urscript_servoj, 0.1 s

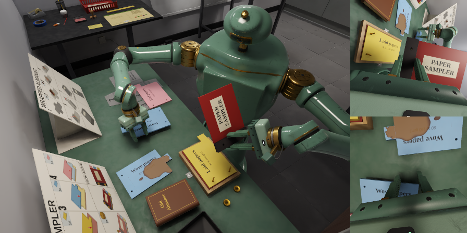R joints 106 60 -89 107 -111 95 -55, 525 -259 62, 9 24 -97, 95 -30 1, 44. L joints 96 54 -60 112 -81 77 17, 483 105 219, 3 -81 -58, -32 -56 76, 31. Torso joints 213. Base. Camera 926 138 773, -59 -33 -74, -49 87 0
servoj([1.8564, 1.0471, -1.5482, 1.8593, -1.9297, 1.6580, -0.9606]) # right
rq_move(152) # right
servoj([1.6731, 0.9479, -1.0538, 1.9539, -1.4051, 1.3515, 0.3032]) # left
rq_move(183) # left
set_torso([0.213])
set_base([0.000, 0.000, 0.0000])

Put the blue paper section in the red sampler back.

servoj([1.8737, 1.0653, -1.5668, 1.8156, -1.8890, 1.6927, -1.2050]) # right
servoj([1.6726, 0.9481, -1.0530, 1.9542, -1.4037, 1.3509, 0.3038]) # left
rq_move(255) # left
set_base([0.000, 0.000, -0.0001])
